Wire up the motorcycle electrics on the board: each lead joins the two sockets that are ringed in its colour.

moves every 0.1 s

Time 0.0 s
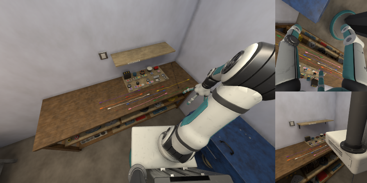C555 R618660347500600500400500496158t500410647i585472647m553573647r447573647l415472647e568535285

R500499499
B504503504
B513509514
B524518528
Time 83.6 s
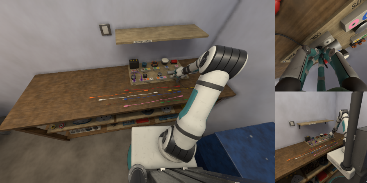C555 R599666420492580560491440579010t500488643i513498649m508511647r492511647l488497649e571550312

R500500499t500498500i500499499l500499499
R500497496t500495500i503498499m502501499r498501499l497498499
R501493491t500495500m502501499r498501499
R501487487t500497500r498502499
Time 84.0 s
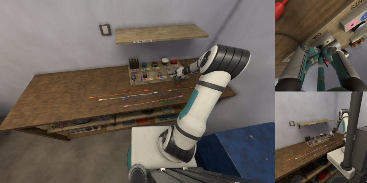C555 R599664418492580560491440579016t500483643i515496648m510513646r490512646l485496648e571549310

R501483484t500501500i501500500m501501499l499500500
R502477483500499499500t500501501i501500500m501502500r499502500l499500500
R502471483500498499500t500499502i503499499l497499499
R503468483500495497500t500498503i504498499m501502501r499502501l496498499
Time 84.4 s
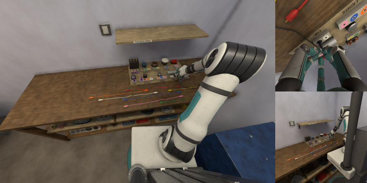C555 R600654411492580560488440579019t500483644i516496647m511514646r489514646l484495647e569543302

R505471482500489493500i503498499
R510477483500485490500t500498502l498499500
R516485486499483490500
R521492490498483490500
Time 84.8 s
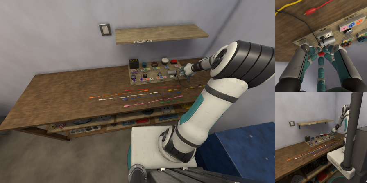C555 R605645405490581557463444574021t500481647i519494646m511515646r489515646l481494647e568539295

R522497492498483490500
R521498494498483490500
R520499495498484490500
R519500496497484491500
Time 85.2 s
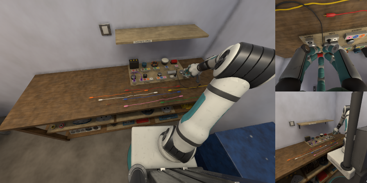C555 R613645403489584553441452564022t500481647i519494646m511515646r489515646l481494647e572540296

R519500496497483491500
R518501497497483491500
R517501496498483491500
R517500496497483492500
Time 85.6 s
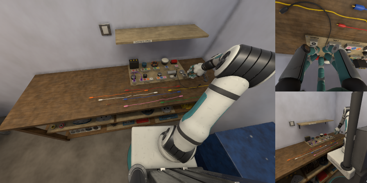C555 R621646401487588546420463548022t500481647i519494646m511515646r489515646l481494647e576543299

R517500497497483492500
R517500497497483492500
R516500497497483492500
R516500496497483492500
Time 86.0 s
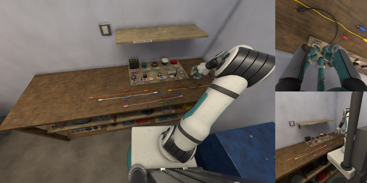C555 R628647400487591538407475527022t500481647i519494646m511515646r489515646l481494647e580547302

R516500497496482492500
R517500497496482492500
R517500497496483492500
R517500496496483493500
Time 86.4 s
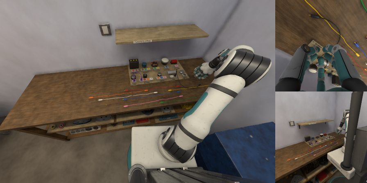C555 R636647399489595529401489499022t500481647i519494646m511515646r489515646l481494647e584551306

R517500496496483493500
R518501496495483493500
R518501496495483493500
R519501497495483494500
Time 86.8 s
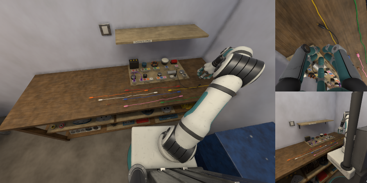C555 R644648397492598520403497477022t500481647i519494646m511515646r489515646l481494647e587556309

R520502496494482494500
R521505496493482494500
R521510496493483494500
R518516497493483496500
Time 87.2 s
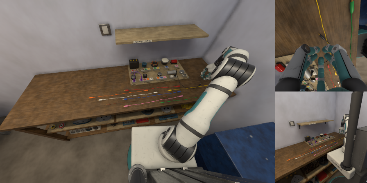C555 R654652396497600508414501449022t500481647i519494646m511515646r489515646l481494647e592563314

R512522498492483497500
R507525499493487498500
R502524499496493499500
R499516499498497499500
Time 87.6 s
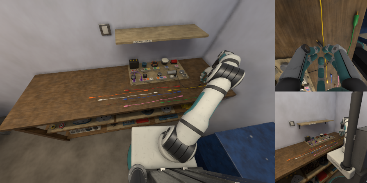C555 R657662395498600499423498436022t500481647i519494646m511515646r489515646l481494647e596573319

R498507499
hold
hold
hold
Rt500487499i502499500m502503500r498503500l497499500
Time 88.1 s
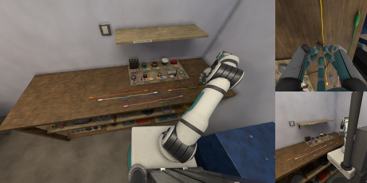C555 R657663395499600498424498436022t500481647i519494646m511515646r489515646l481494647e596574320

hold
Rt500486500l498499500
Rt500491500
Ri501500500
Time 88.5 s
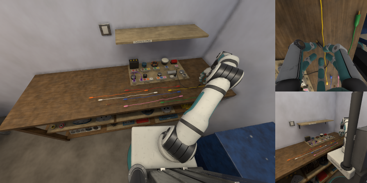C555 R657663395499600498424498436037t500465646i521493646m513518646r487518646l479493647e596574320

Rt500498500
hold
hold
hold
Ri496501500l504501500
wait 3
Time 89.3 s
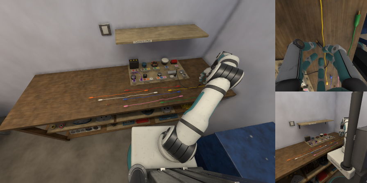C555 R657663395499600498424498436038t500464646i518494646m513518646r487518646l482494647e596574320

hold
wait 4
R498504499
R496511498500499501500
R494515498
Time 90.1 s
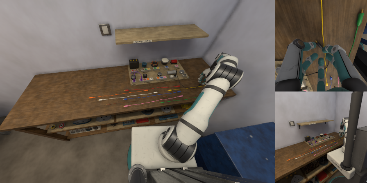C555 R656667395498600498424497435038t500464646i517494646m513518646r487518646l483494647e596574320

R495516498500499500500
R496515498
R498514498
R499511499
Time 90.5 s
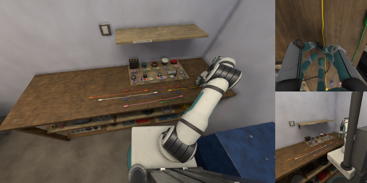C555 R655673395498600498425497434038t500464646i517494646m513518646r487518646l483494647e596575321

R499508499
R499505499
R499504499
R499504499
